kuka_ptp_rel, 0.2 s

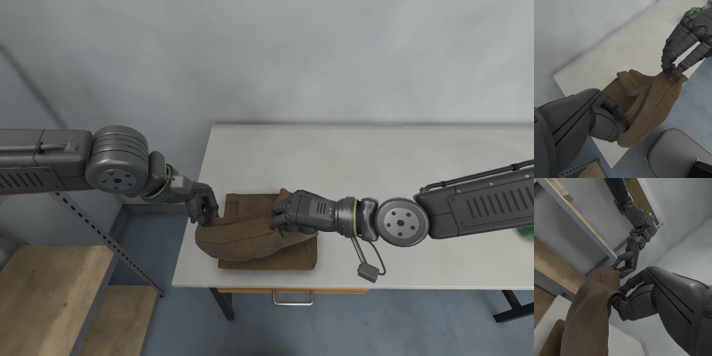R joints 112 51 -139 139 129 16 -55, 365 -26 1098, 23 49 -84, 18 83 53, 0, tips 14 37 103, 19 51 106, 0 47 106, -10 41 102, -23 42 92. L joints 110 58 -116 134 86 -52 66, 367 111 1097, -43 -23 -87, -88 32 35, 0, tips 9 -43 100, 18 -49 106, 1 -51 106, -10 -44 103, -24 -44 92. Torso joints 837. Base. Head 0 49. Camera 132 0 1504, 66 0 -75, 0 -100 0

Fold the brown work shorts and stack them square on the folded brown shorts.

R: PTP_REL {A1 0.09, A2 -0.36, A3 -0.43, A4 -0.09, A5 -0.87, A6 0.42, A7 0.83}
L: PTP_REL {A1 -0.03, A2 -0.01, A3 -0.04, A4 0.06, A5 -0.11, A6 0.03, A7 0.09}
